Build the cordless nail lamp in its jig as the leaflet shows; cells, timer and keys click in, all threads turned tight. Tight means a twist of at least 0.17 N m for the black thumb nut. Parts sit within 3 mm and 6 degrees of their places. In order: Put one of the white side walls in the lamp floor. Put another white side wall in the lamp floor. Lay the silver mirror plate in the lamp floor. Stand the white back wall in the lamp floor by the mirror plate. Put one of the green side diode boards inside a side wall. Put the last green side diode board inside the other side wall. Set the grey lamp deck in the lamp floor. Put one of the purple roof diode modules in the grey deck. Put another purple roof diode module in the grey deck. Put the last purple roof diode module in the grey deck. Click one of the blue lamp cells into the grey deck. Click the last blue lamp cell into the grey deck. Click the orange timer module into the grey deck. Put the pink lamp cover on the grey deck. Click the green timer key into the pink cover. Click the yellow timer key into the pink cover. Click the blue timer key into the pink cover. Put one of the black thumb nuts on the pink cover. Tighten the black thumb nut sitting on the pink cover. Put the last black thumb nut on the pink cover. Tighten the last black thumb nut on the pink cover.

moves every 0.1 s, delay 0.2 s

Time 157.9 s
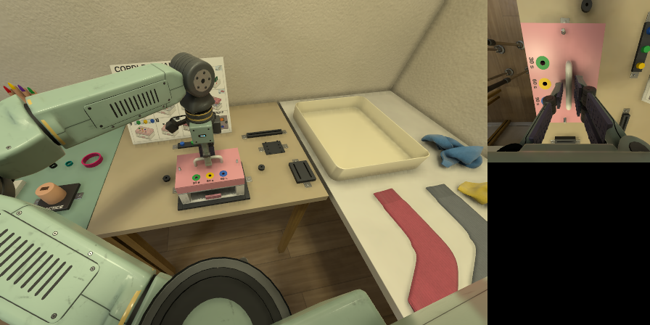C548 R474599348498600501484499599020e417540278

R483491535
R476498548500500499500
R472505556
R470509559500500500500
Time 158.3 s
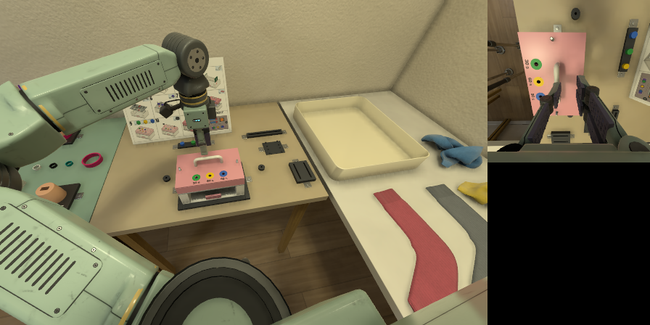C548 R469594358498600501484499599027e419541285

R471514557
R471520556500500500500
R474531550
R478541543
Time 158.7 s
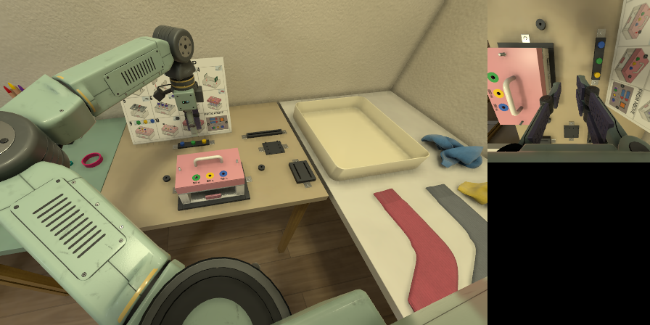C548 R458598381500600500484500599027e426547300

R486546529
R491545518
R496535508
R498525503
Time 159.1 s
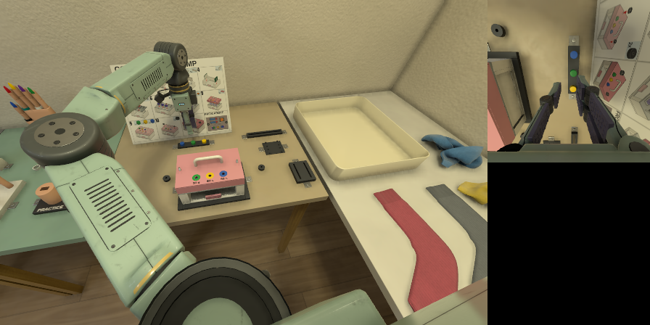C548 R450614396500600499483501599027e430557309

R499512500
hold
hold
hold
